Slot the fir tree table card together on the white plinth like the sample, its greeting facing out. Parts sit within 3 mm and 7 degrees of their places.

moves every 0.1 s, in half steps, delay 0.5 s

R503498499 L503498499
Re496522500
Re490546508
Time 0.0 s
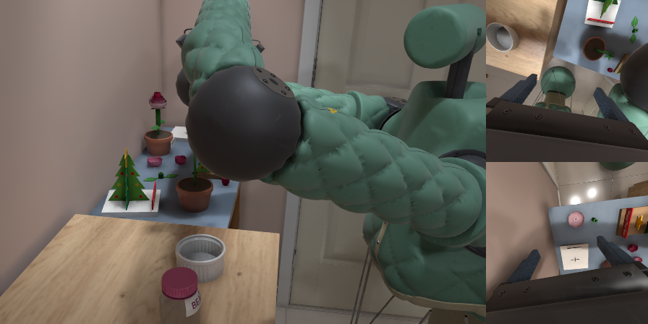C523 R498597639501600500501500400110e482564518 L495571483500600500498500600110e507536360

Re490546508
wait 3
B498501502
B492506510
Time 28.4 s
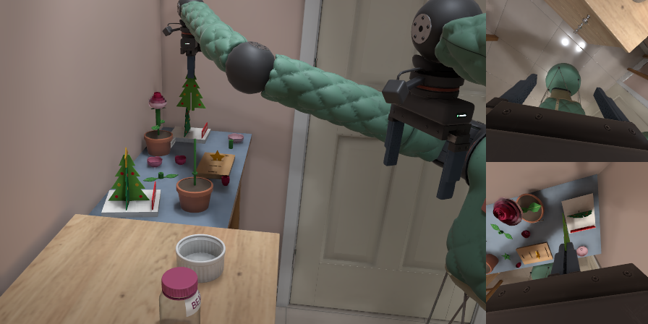C523 R461585627500600500510500599002e512551514 L571571404500600500465500594110e618537290

R504496498
hold
hold
hold
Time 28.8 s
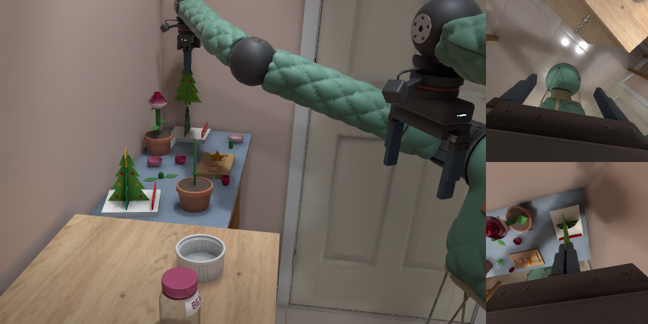C523 R457585639500600500510500600002e513550528 L571571404500600500465500594110e618538289

R505494496
hold
hold
hold
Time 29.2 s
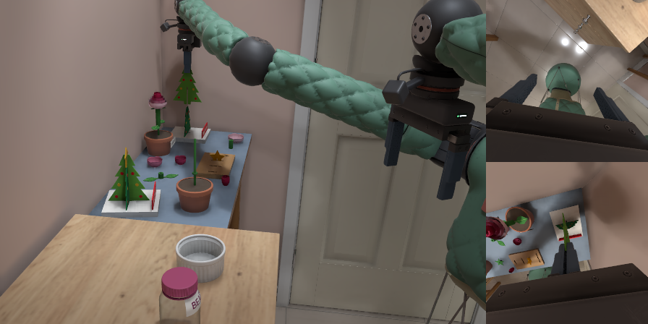C523 R458585639500600500510500600002e513550528 L571571404500600500465500594110e618538290

hold
R502518501
R500538500
R501552498498500499500
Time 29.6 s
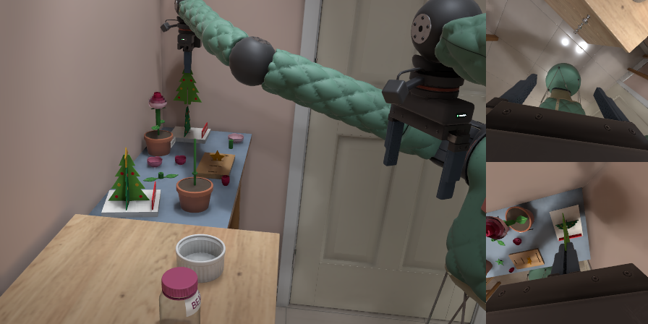C523 R458585639500600500510500600002e513550527 L571571404500600500465500594110e618538290

R501554498
R504560500
R506560499
R504538498
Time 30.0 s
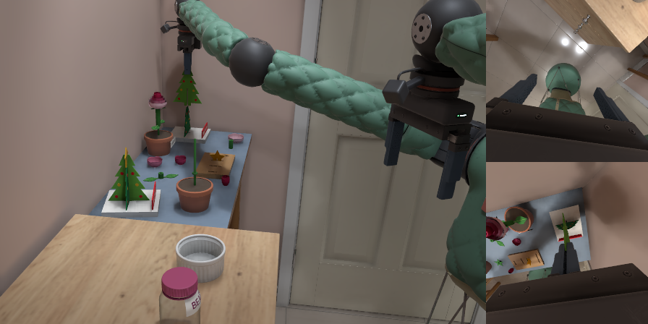C523 R458587639500600500510500600002e513551527 L571571404500600500465500594110e618537290

hold
R503496499
hold
R503500499
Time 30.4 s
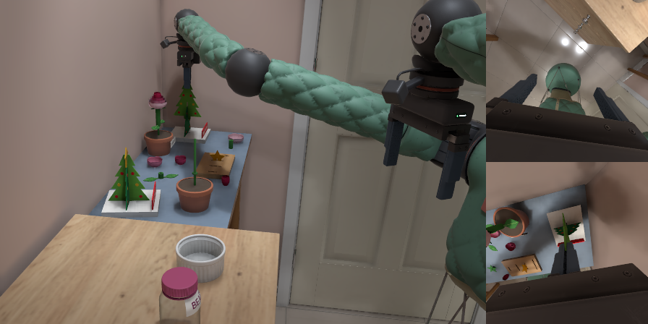C523 R458600639500600499510501599002e511557526 L571571404500600500465500594110e618538290

R503528499
R504554498
R504544498
R503514499
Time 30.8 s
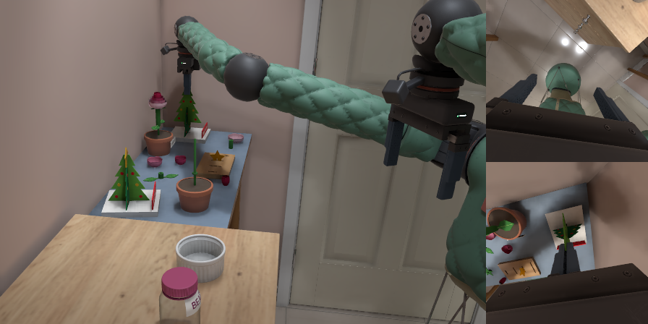C523 R457604639500600499510501600002e510560525 L571571404500600500465500594110e618537290

hold
hold
hold
hold
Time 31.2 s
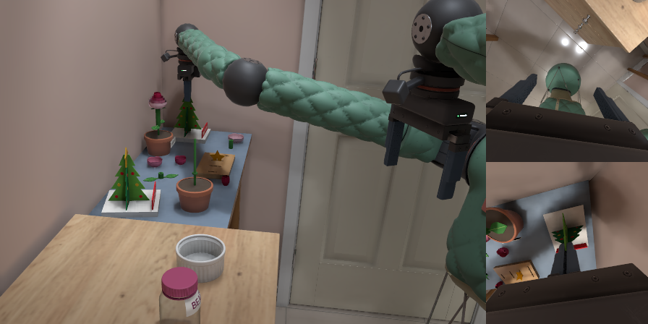C523 R458612639500600499510501600002e509563525 L571571404500600500465500594110e618538290

hold
R501496498
hold
hold
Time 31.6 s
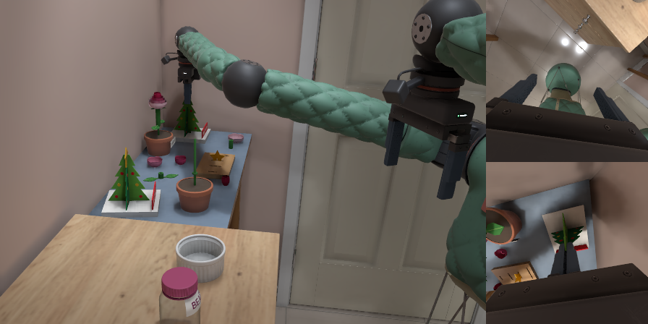C523 R458612639500600499510501600002e509564525 L571571404500600500465500594110e618537290

hold
R504504498
R503510499
R503508499
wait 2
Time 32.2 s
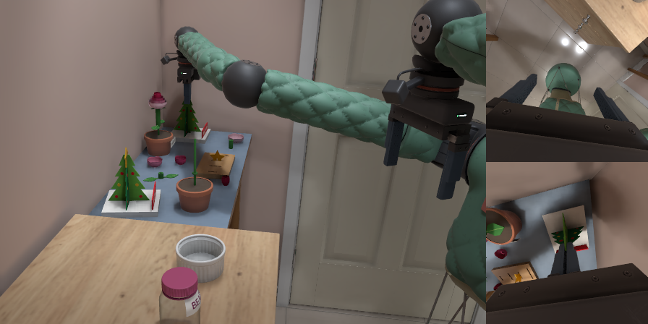C523 R457612639500600499510500600002e509564525 L571571404500600500465500594110e618537290

R503498499500502500521
hold
hold
hold
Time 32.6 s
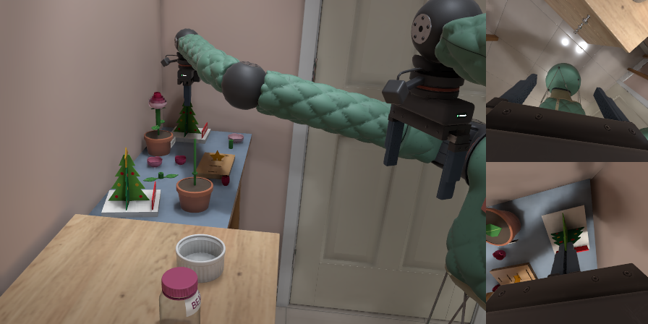C523 R458614639500600500510500600002e509565524 L571571404500600500465500594110e618537290

hold
hold
R507484497
R511464498
R527450487
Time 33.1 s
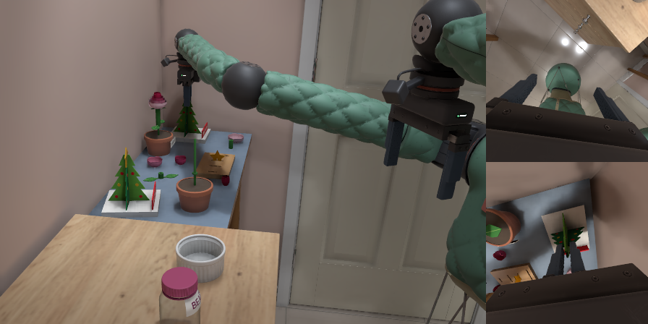C523 R458614639500600499511500599022e509565524 L571571404500600500465500594110e618537290

R553446469
R568460446
R566486421e496508402
R556510405
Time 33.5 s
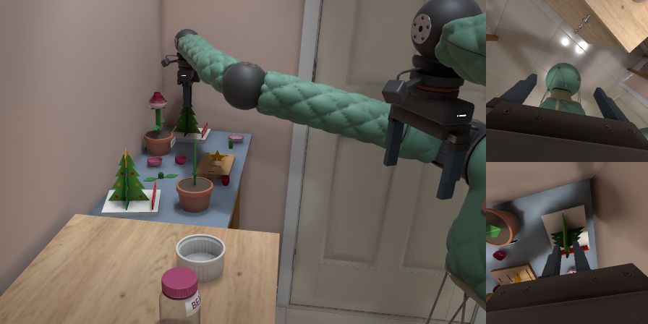C523 R458614639500600499511500599023e509564524 L571571404500600500465500594110e618538290

R545528399
R538536399
R536540395
R534542394
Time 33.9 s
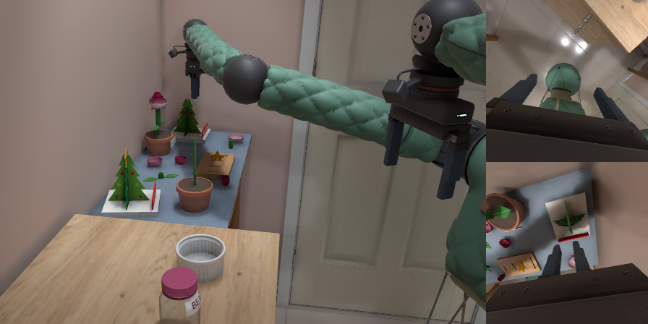C523 R467605633500600499511501599023e510559515 L571571404500600500465500594110e618538290

R531544394501500498500
R532544397
R534544398500500500500
R534538413
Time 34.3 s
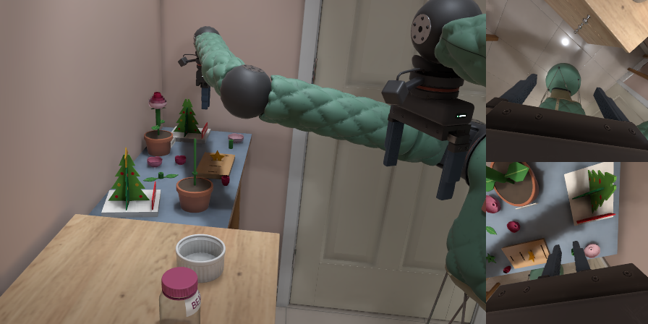C523 R476610613500600500511500599023e510562493 L570571404500600500465500594110e618537290

R528536433
R521526459
R511512483
hold
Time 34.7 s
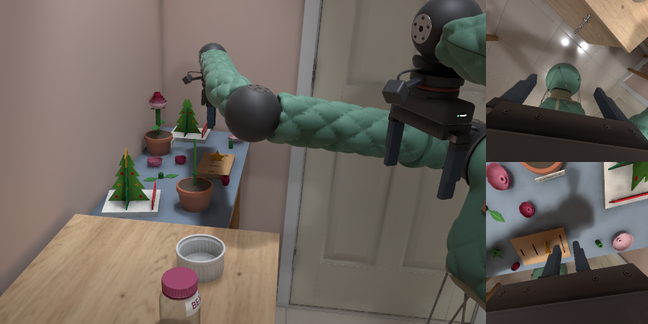C523 R482619591500600501511499599023e513567470 L571571404500600500465500594110e618537290

hold
hold
hold
R500512500
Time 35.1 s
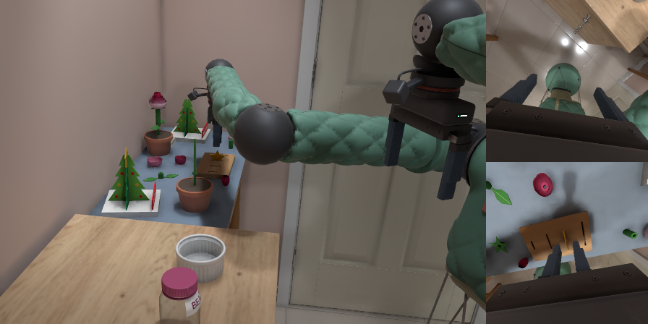C523 R488627577500600500511500599023e518572455 L571571404500600500465500594110e618537290

R499528502
R499534502
R502526501500500500477
R502514501
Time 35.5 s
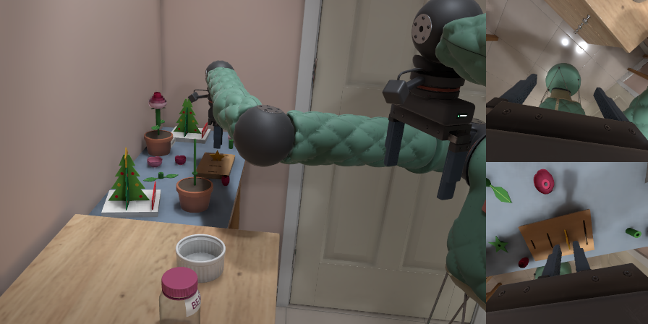C523 R488627576500600500511500599023e518572455 L571571404500600500465500594110e618537290

hold
R502498501
hold
hold
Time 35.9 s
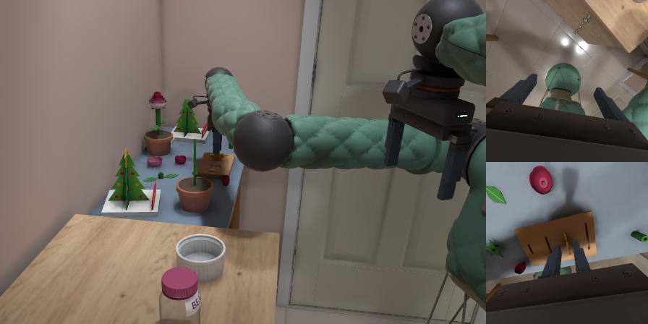C523 R488633577500600500511500599023e518575455 L571571404500600500465500594110e618537290

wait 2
R502472501500498500500
R500446507500496500500
R492426528500488500500
R483422553500476500500
R473424576499460502500
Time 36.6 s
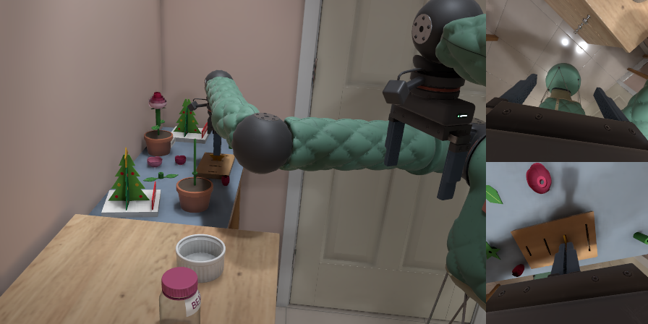C523 R488634577500600500511500599002e517576455 L571571404500600500465500594110e618537290

R468434584499448502500
R465446582500438500500
R466452576502430501500
R468456570501424503500
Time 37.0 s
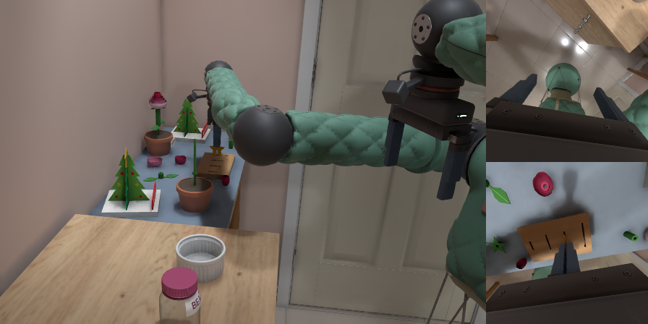C523 R487626579500600500507500600002e517571458 L571571404500600500465500594110e618537290

R470458566501424503500
R470460566502426501500
R467460567502426501500
R463460574499426502500
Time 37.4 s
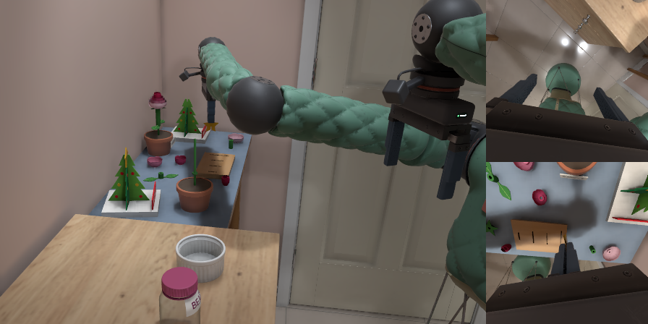C523 R480612595501600499472501596002e513561474 L571571404500600500465500594110e618537290

R459462580499432502500
R454470587501444503500
R452480590502454501500
R461500577502470501500
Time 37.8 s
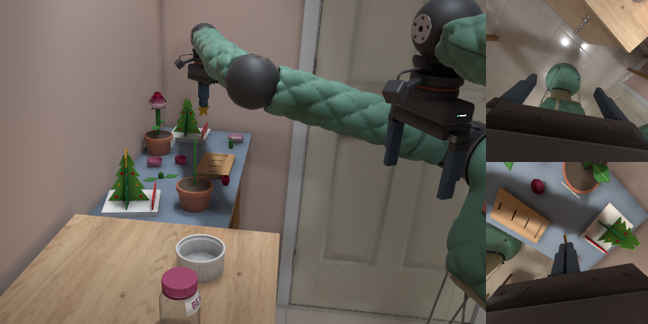C523 R473604609500600500427500568002e512553490 L571571404500600500465500594110e618537290

R471514553501484503500
R486512526501492503500
hold
R504496498
